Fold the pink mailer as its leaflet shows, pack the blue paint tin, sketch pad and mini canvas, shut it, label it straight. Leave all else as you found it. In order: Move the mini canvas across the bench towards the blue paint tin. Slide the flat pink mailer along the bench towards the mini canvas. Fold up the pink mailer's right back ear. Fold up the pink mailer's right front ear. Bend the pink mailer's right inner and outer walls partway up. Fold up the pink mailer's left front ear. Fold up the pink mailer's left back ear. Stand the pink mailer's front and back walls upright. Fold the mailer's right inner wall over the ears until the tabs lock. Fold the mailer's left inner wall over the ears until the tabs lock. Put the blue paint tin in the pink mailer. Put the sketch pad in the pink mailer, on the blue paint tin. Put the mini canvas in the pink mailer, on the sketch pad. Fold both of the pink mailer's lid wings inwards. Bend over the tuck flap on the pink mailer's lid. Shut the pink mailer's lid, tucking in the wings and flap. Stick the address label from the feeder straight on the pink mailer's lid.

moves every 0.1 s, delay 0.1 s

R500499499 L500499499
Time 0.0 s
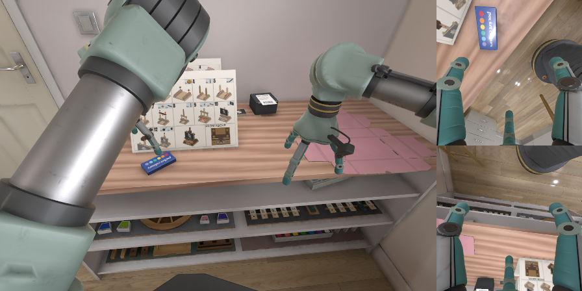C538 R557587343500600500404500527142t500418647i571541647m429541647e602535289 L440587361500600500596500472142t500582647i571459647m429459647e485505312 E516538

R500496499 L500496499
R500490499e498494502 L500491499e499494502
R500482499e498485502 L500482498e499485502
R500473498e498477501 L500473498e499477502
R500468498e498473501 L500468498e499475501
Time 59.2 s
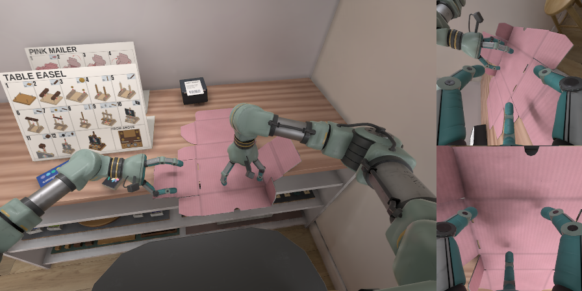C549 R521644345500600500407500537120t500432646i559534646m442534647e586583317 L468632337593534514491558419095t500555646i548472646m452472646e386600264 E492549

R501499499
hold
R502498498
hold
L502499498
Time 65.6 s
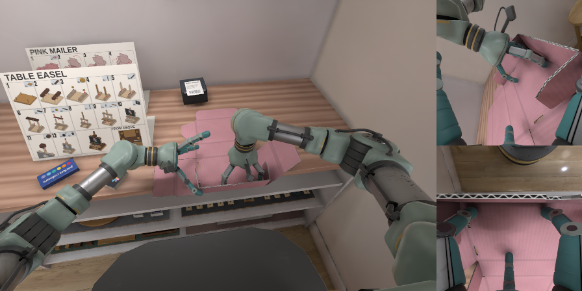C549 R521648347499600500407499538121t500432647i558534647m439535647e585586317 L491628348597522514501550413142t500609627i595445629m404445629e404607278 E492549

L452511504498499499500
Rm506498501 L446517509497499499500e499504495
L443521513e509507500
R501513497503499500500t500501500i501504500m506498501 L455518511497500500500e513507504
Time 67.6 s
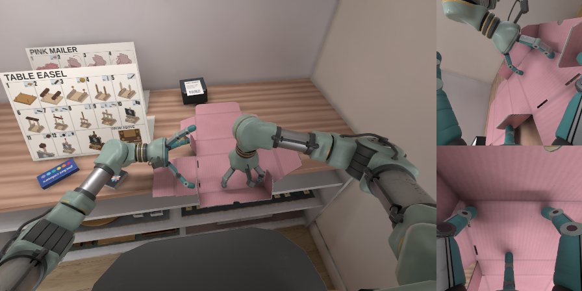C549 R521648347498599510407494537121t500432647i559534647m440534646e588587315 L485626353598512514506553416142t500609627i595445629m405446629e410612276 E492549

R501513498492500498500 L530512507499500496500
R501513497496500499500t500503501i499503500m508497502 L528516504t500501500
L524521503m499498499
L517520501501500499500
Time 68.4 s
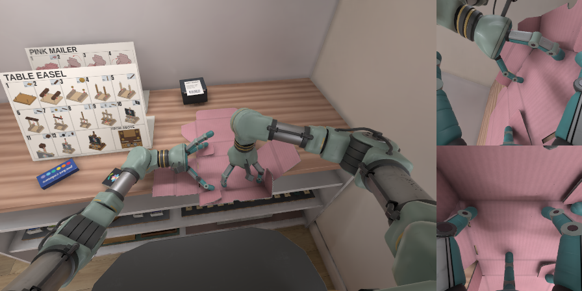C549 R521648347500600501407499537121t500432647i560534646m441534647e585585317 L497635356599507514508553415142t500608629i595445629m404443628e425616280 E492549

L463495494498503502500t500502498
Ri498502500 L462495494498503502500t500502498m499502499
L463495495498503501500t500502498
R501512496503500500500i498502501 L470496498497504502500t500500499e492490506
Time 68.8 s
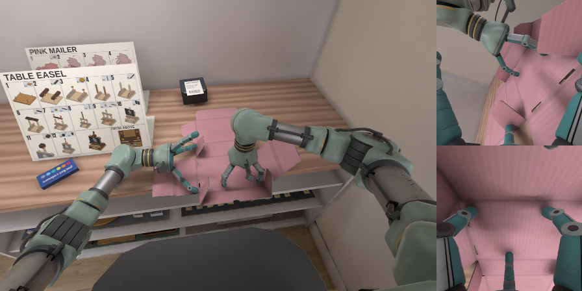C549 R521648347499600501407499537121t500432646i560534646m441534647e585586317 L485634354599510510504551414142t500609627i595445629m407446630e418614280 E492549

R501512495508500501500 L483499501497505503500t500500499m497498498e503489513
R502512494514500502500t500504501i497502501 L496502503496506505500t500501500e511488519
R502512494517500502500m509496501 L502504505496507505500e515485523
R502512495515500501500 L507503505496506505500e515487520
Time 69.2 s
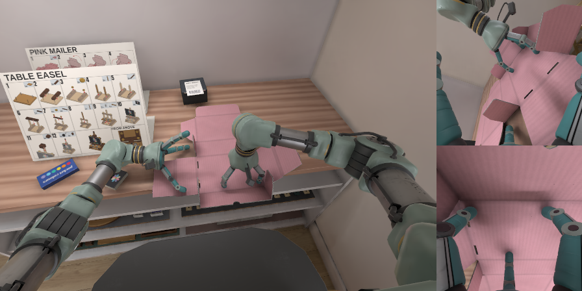C549 R521648347498599512407493537121t500431646i560534646m441534647e588587315 L479634354599514503496547412142t500609627i595445629m404445629e417610283 E492549

Ri497502501 L514501504e515493513
R501512498503500500500t500504502i497502502 L522500503e514499506
L525499502e513502503
R501513499497500499500i496502502 L521496499502500499500
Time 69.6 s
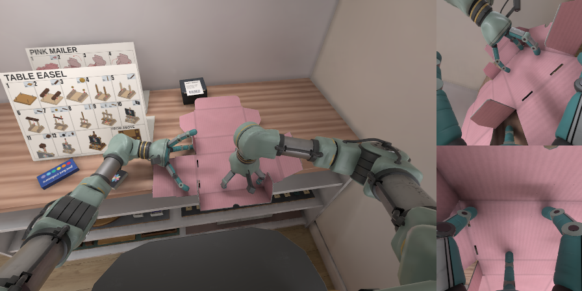C549 R521648346496597522407488536120t500432646i560534646m442533646e590589313 L484635355598517499491544411142t500610627i595445629m404445629e421607288 E492549

R501513500491500498500 L511489495507501497500
R500514501485500497500t500504501m507497502 L502487489510502496500
R500514501482500497500i496501501m507497502 L497487484512502494500
R501514500484500497500 L497490481513502494500m505499503
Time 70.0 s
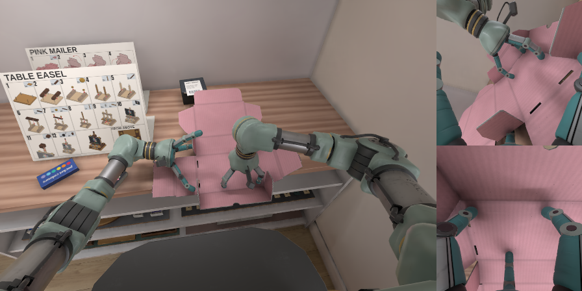C549 R521648347498599512407493536120t500432647i559534647m442533646e588588315 L487632353599514498491551414142t500610627i595445629m399446625e422610286 E492549

L498493479514502494500m507500505
Rm505498503 L501496478515502496500m508500506
L503499477515501497500
L506500481513498498500m508498505
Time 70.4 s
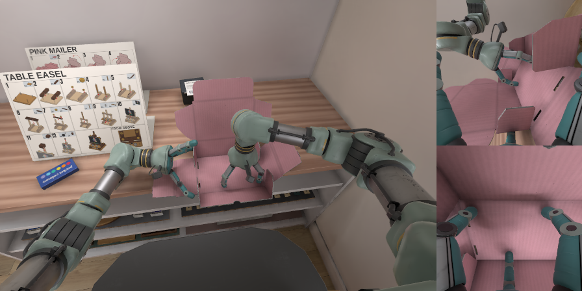C549 R521648347499600504407498537119t500432647i559535647m443533646e586586316 L487631345600508498493563423142t500610627i595445629m400448627e420615278 E492549

Rt500505500i496501500m504499502 L510500489509493498500
L513499496505489498500m509498505
R501513497i496500500 L515499499502487499500m509497505
Rm503499502 L513495500499490499500m510497505
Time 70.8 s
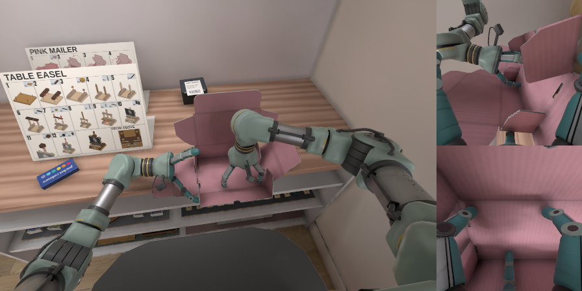C549 R521648347499600503407498537120t500432646i560535646m443533647e586586316 L489632342599506509502570428142t500610627i595445629m403446628e419622269 E492549

Rm503500501 L509491502495494498500t500499500
Ri495500501m502500501 L506486504491498497500
L505484505488500497500t500498501
Ri494501502m500500501 L505482505487500497500t500498501m504499502
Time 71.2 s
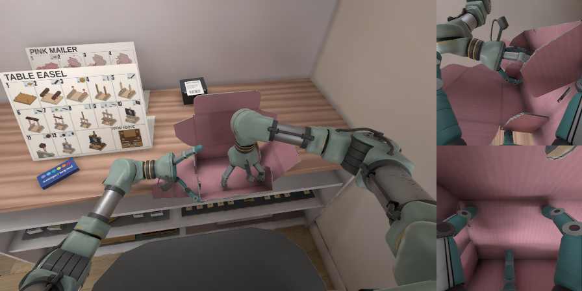C549 R521648347500600502407499536120t500431646i560534646m444533647e586585317 L491630343598506516508564423142t500610627i595445629m407444630e419624265 E492549

Rt500506501i494501502m500501500 L505482505487500497500
R502513496498501499500i494501502m500501500 L504485504489500497500m503500502
Rm499501500
Ri494500502m499501500 Lm502501502
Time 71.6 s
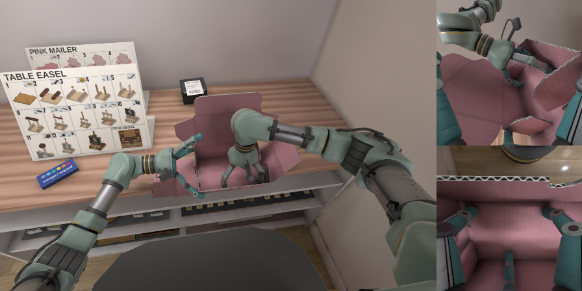C549 R521648347499600501407499536120t500432646i559535646m443533647e586585317 L491626345599506516510552415142t500609627i595445629m407443629e417622267 E492549

Rm499501500 Lm502501502
Ri494499502 Lm502501502
Rm499502500
Li495503504m501501501
Rt500505502i494498502m498502501 L503496502m500501501
L503496504499501499500i495503503
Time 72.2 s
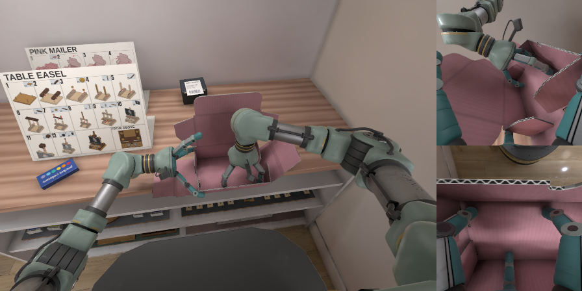C549 R521648347499600501407499536120t500432646i559535646m442533646e586585317 L491626345599506515510551415142t500609627i593446630m404444628e417622267 E492549

L502496505i500500501m502502502
Ri494497502m497502500 L502497505498501499500t500494505i493504506m513508512
L501497505t500496503i496502504m511506510
L502497504m509504507
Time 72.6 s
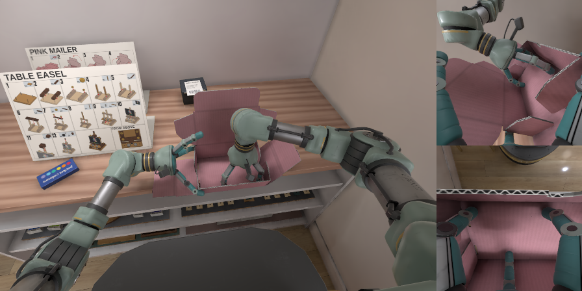C549 R521648347500600501407499536119t500432647i559536647m442533647e585585317 L491625347599505515510551414142t500609627i589449635m404445628e417621269 E492549

Ri495496502 Lt500496503m506502505
Rt500504500m497503499
hold
Ri495495501m497504499
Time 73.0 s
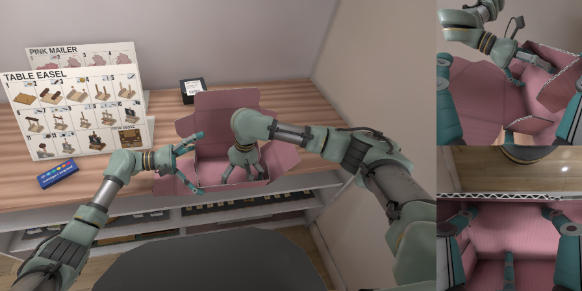C549 R521648347499600501407499537119t500432647i558536647m442533647e585585317 L490625347599505514510550414142t500609627i587450636m405445629e418621270 E492549

hold
R501509497t500510500i493494500m507497500
R501502498t500513500i490493500m511494500
R501492500i490492500
R502480501500501500500i489492501m513493501
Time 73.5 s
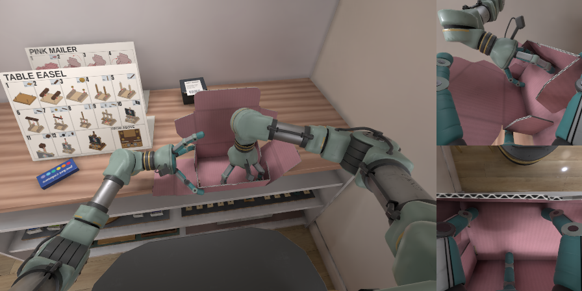C549 R521648346500600500407500537116t500436646i557534646m442534646e585585317 L490625347599505514510550414142t500609627i587450636m405445629e418621270 E492549

R505465503500505502500t500504500i489493500m512493500 Lt500495503i499501500
R510451504499510506500t500497500i489494500m511493500 Lt500495503m503504503
R516445506498515508500t500492500i498499500m501499500e525473499 Lt500495504i498501501m503504504
R521448507497517509500t500508500i484491498m516491498e528474496 Lt500492506i494503503m507507506
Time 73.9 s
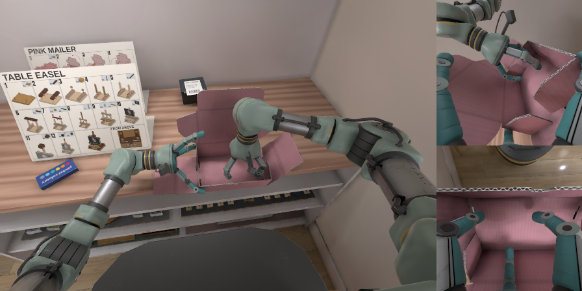C549 R523638347497600500409498542087t500445646i544525646m457525646e588578318 L491625347599505514510550414142t500606629i585451637m408444631e418620269 E492549

R526458507496518509500t500503500i497498500m503498500 Lt500492506i493504504m508507507
R532469507494518509500t500512500i497498500m503498500 L500499500i493504503m509507507
R536477507493519509500t500505500i496498500m504498500 Lt500492505i493504503m509507506
R538481507493519509500t500517498i480488495m520489495 Lt500492505i494504503m509508506
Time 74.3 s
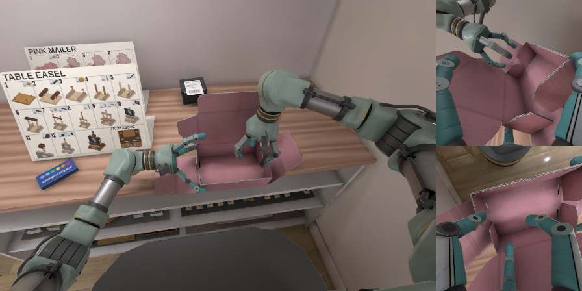C549 R531622350485599497421490561075t500448647i536521646m464521646e600569315 L491625347599505514510550414142t500602633i579454640m411447634e418620269 E492549

R537482507493519509500t500505500i501500501m499501501 Lt500492505i494504503m509508506
R537482507493519509500t500503500i506503501 Lt500490507i494504504m509508507
R537481507493519509500 Lt500491507i496502503
R538481506493519509500 Lt500493505i501499501m505505504
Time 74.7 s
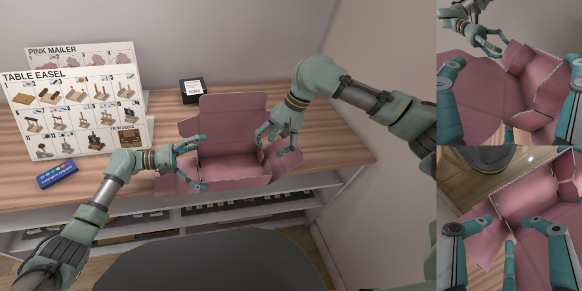C549 R544616353473596493440489579061t500458646i532518646m469518646e611566308 L491625347599505514510550414142t500596636i572459643m417451637e417620269 E492549

R538481506493519509500t500499500m498501500 Lt500497502i504498499m503504502
R537482506493518509500i501501500 Li505497498m501503502
R536486506493518508500 Lt501499500m501503501
R534491506492518508500 Lt501500500i504498498m501502501
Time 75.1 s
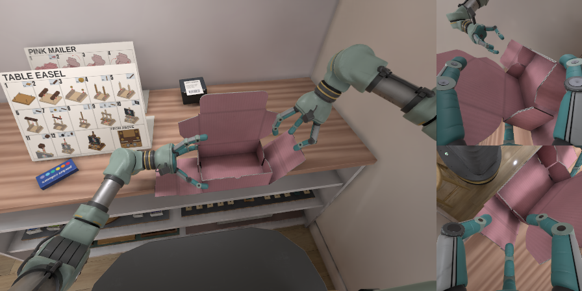C549 R558609356460591492461491592069t500457646i537521647m463521647e620562301 L491625347599505514510550414142t500594639i574457644m418452638e417620270 E492549

R532500505490518508500 Li503498498
R529509504489517508500
R528516504488516508500 Li502499499m502502502
R527518504488516508500 Lt500498501
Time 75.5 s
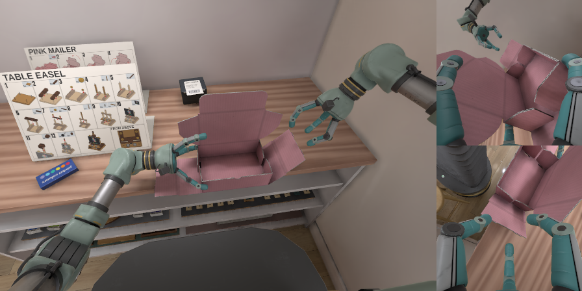C549 R569608358449586492483499599070t500457646i537521647m463522647e624562296 L491625347599505514510550414142t500596638i578455642m416451637e417620270 E492549

R527519504487516508500
R526518503487516507500
R526519503487516507500
R526518503488516508500
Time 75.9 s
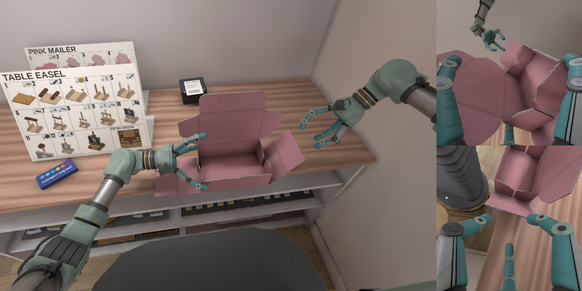C549 R579615360439579490503515599070t500457646i537521647m463522647e624565295 L491625347599505514510550414142t500596638i579455641m415451637e417620270 E492549

R521515502490513506500
R512508500
R503501499498503501500
hold
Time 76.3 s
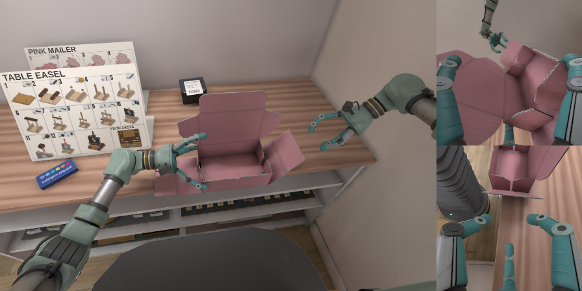C549 R587621361431572491517528594070t500457646i537521647m463522647e622568296 L490625347599505514510550414142t500596638i579455641m415451637e417620269 E492549

hold
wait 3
R498498499
R497498499
hold
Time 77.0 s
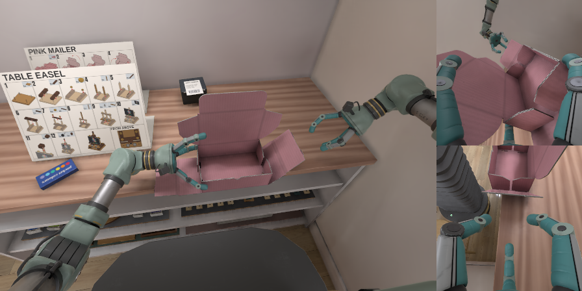C549 R587621361431572491517528594070t500457646i537521647m463522647e623568296 L490625347599505514510550414142t500596638i579455641m415451637e417620269 E492549

hold
hold
R494516499497503501500
R488533500493505502500e480527510
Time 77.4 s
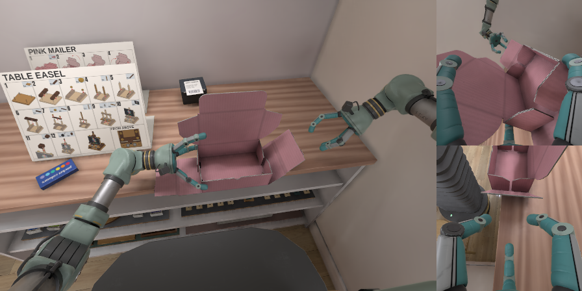C549 R587621361431572491517528594070t500457646i537521647m463522647e623568296 L491625347599505514510550414142t500596638i579455641m415451637e417620270 E492549

R479539498492505504500e477535509
R472529496495504505500
R466515494498502504500
R464504493
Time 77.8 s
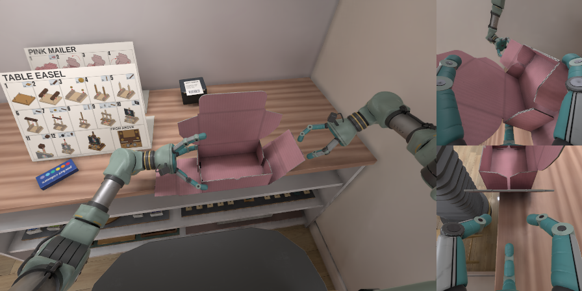C549 R579634361427568489521537591070t500457646i537521647m463522647e617578298 L491625347599505514510550414142t500596638i579455641m415451637e417620269 E492549

R465489494501500498500
R468479494501500493500
R468472495502500488500
R466473494502500484500
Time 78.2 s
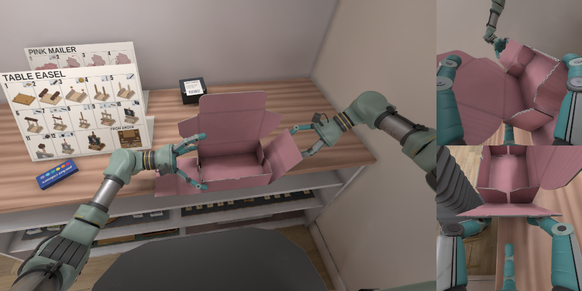C549 R567631359430571490523536591070t500457646i537521647m463522647e619578296 L491625347599505514510550414142t500596638i579455641m415451637e417620269 E492549

R464475494503500482500
R465479494503500482500
R475486496502500488500
R487493497
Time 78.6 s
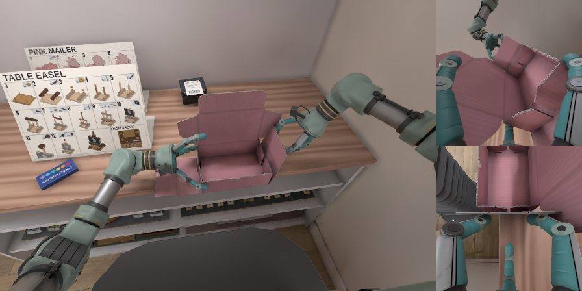C549 R555623358447584493530527592070t500457646i537522647m463522647e620572298 L491625347599505514510550414142t500596637i579455641m415451637e417620269 E492549

hold
hold
hold
R496497498500500499500 Li499501501m505503504
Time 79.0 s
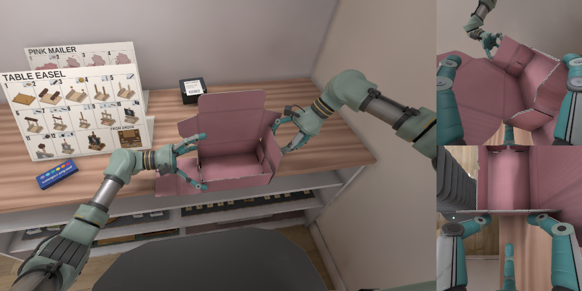C549 R554622357449586493530526592070t500457646i537522647m463522647e618570300 L491625347599505514510550414142t500596637i579455641m415451637e417620269 E492549

R492497498501500497500t500500501 L497499498t500495503i494503503m509506506
R490496498501500496500
R489497497501500496500 L497499498i496502502m508506505
R487497497500500498500 Lt500497502i500500499m505504503
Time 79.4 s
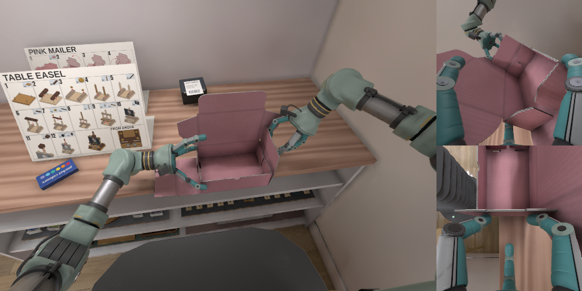C549 R552622357452587493531524592070t500457647i537522647m463522647e618570301 L490625347599505514510550414142t500595638i574457644m418452639e417620269 E492549

R483498497500500501500 L499498499t500498501i502499499m503503502
R480500498499500503500 Li503498498m502503501
R478503498499500504500 Lt500498501i503498499
R477506498t500499499 Li503498499m501502502
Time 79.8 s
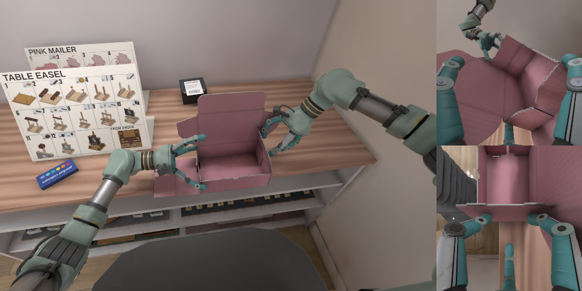C549 R546622357451587493530525592069t500458647i537522647m463522647e616570303 L490625347599505514510550414142t500596638i576456643m418452638e417620269 E492549

R478509498500501500500 Li501500500m504503503
R479512498501501494500 Lt500497502i498501501m506503504
R481515498502500488500 Lm506503503
R483518499503500484500t500499500 Lt500498501i499500500m504502503
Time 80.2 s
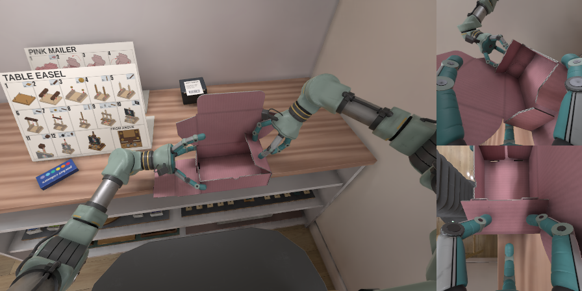C549 R539626356453588493531524592069t500457646i536521646m463522647e612573305 L490625347599506514510550414142t500595638i577456642m417452638e417620269 E492549

R487519499503500483500i503500501 Li501499499m503502502
R493514500502500488500 Li502499499
R497507499 Lt500499501i502499499m503502502
Ri503501501 Lt500498501i501500500m504503503
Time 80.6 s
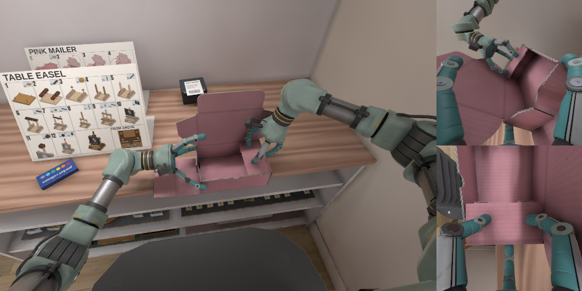C549 R535632357468595496535516592069t500457646i536520646m463522647e606573310 L490625347599505514510550414142t500596638i577455642m416452637e417620269 E492549

R501501498500500499500i503502501 Li499501500m505503503
Li500501500
Ri502503501 Lt500498501m504503503
R500500499 Lt500497502i498501501m506504504
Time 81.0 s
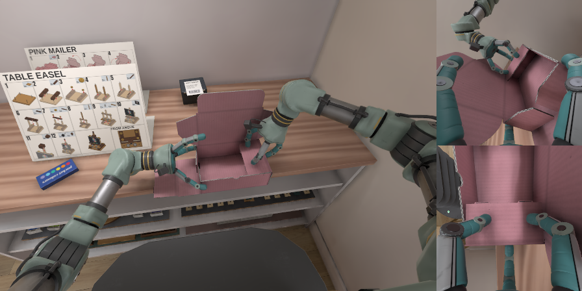C549 R535632357469595496535515592070t500457646i538520647m463522647e605573311 L490625347599505514510550414142t500596638i577456642m417451637e417620269 E492549

R500501500500500498500t500504500i497500500m504498499 Lt500495502i495502502m509505505
R502505502500500495500i495499500m505497500
R503511503501500491500t500504501i495498500 Lt500496502i497501502m508505505
R504514502501500489500t500504500i495499500m504497500 Lt500498501i501500500m506505504
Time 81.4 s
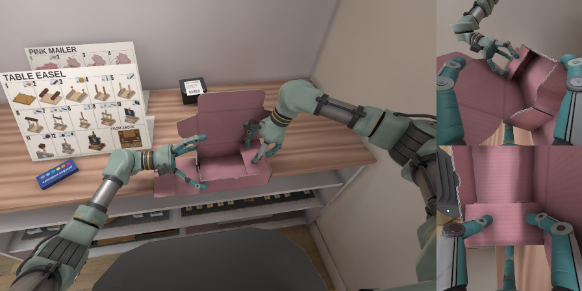C549 R535633357472596496535514593065t500460646i537519647m466520647e604573311 L490625347599505514510550414142t500594638i573458644m418451638e417620269 E492549

R504515501501500490500t500505500i494499500m504497500 Lt500499501i502499499m504505503
R504514500500500491500t500505500i494499500m505497500 Li503498498m503504503
R504515499500500492500t500505500i494499500 Lt500499501i503498498
R504514499500500492500t500505500i494499500m505498500 Lt500497502i501500500m505504504
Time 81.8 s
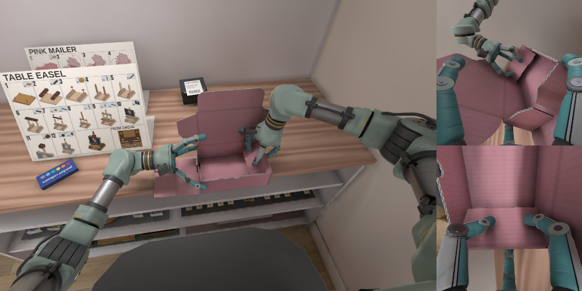C549 R537638358482598498536508593055t500465647i533517647m471516647e601573313 L490625347599505514510550414142t500595638i575456643m417451638e417620269 E492549

R504514499501500491500t500505500i494499500m505498500
R504513499501500491500t500505500i494498500m505497500
R504512499501500492500t500505500i495498500m504497500 Lt500498501i501499500m504504503
R504509500501500492500t500505500i495498500m504497500 Li502499499m503503502
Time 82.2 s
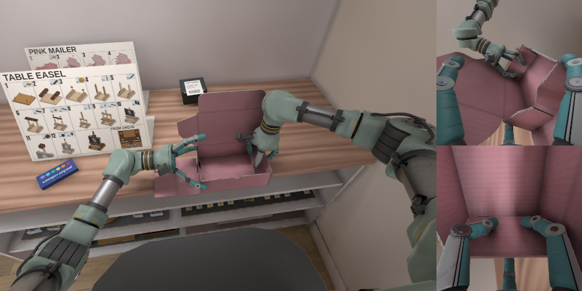C549 R538643358493600499537504593043t500471646i528515647m476514647e598574315 L490625347599505514510550414142t500595639i576457643m417452638e417620269 E492549

R503507500501500493500t500505500i495498500m504497500
R504505500501500495500t500499500i495498500m505497500 Lt500499501i501499499m502502502
R504504499t500499500i495497500m505497500 Li501499499
R503503499t500498500i495497500m505498500 Lt500499500i501499499m502502501
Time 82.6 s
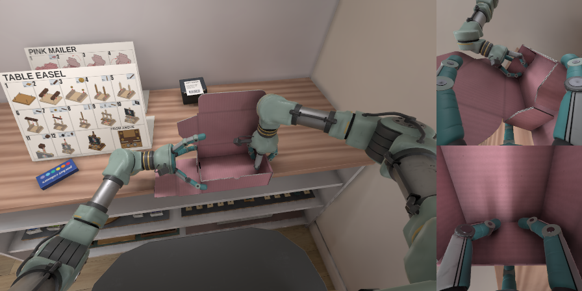C549 R540646358500600500537500593034t500473647i523513647m481511647e595575316 L490625347599505514510550414142t500595639i578455642m417451638e417620269 E492549

R502503499i494498500m505497500
Ri494498500m505497500 Lm502502501
Ri494498500m505497500 Lt500498501m502502502
R501500498i493498499m501500499 Lt500495503i495503503m506504504
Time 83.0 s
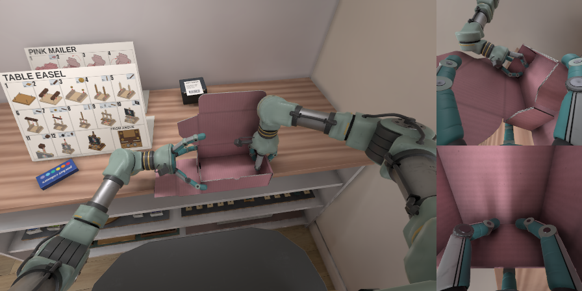C549 R540647358500600500537500593028t500472647i520510647m486508647e595575316 L490625347599505514510550414142t500596638i579455641m417452638e417620269 E492549

Ri492498499 Lt500493504i491505505m510506506
Ri492497499 Li492505504
Ri492498499 Lt500495503i496502502m506505504
Ri492497499m501500500 Lt500497502i502499499m503505503
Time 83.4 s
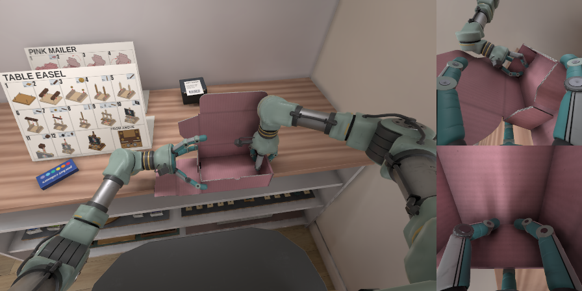C549 R540647358500600500537500593027t500472647i518508648m485508647e595575316 L490625347599505514510549414142t500594639i571459645m420452639e417620269 E492549

Ri491497498 Lt501498501i504498498m502504502
Rt500501500i494499498m502500499 Li505497497m501503501
R500499499t500512495i481492489m516492491 Lt500498501i504497498m501503501
R499499502500499500500t500523490i470485478m528485480 L498498500500498501500i504498498m500502500
R496498506500497500500t500528485i463482469m535482471 L497498501500497501500
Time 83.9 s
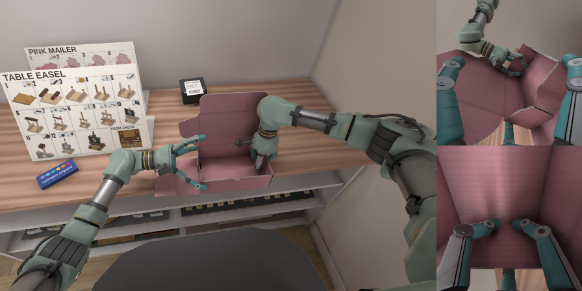C549 R540647358500600500537500593022t500475646i514506647m485507646e595575316 L490625347599505514510549414142t500596638i575456643m418453639e417620270 E492549

R493497511500495500500t500518490i469486474m532485475 L497498502500495500500i502499499
R492496514500495500500i472489477 L496499503501494500500m500500501
R492496513500495500500 L496499503501494500500
R493496511500495500500 L495498503501495500500t500498501m501501501
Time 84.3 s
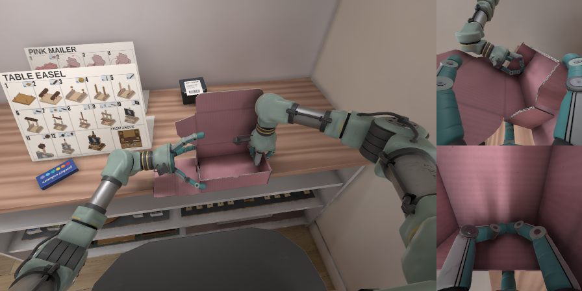C549 R539647362500600500533500594006t500486641i506498642m488504644e592575317 L489625348598505518513549414142t500596638i578455642m417453638e416621268 E492549

L490498500500496500500
R498498502 L483498496
R500500500 L478497491
R500501499 L478496487
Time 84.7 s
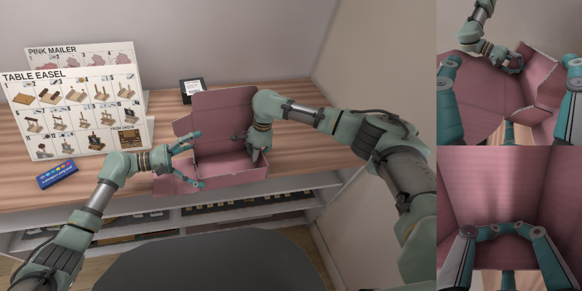C549 R537646365501600499529500596006t500486641i506497642m488503644e588575318 L486625349597506523517549415142t500596638i578455642m417453639e415621265 E492549

L484495479t500498501i502499498m501500501
L491493474t500499501i503498498
Ri472492477m530485476 L496495478
R501498499m529484476
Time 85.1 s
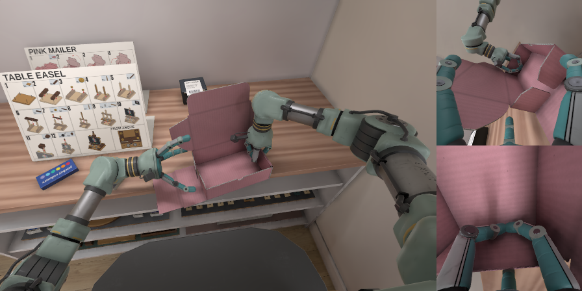C549 R537647365501600500529500596006t500486641i507496642m489504644e588576318 L479624342597506523517549415142t500594639i579454641m418453639e409622259 E492549

L500498497
Ri472493477
hold
L502494497t500494504i494504504m507504504
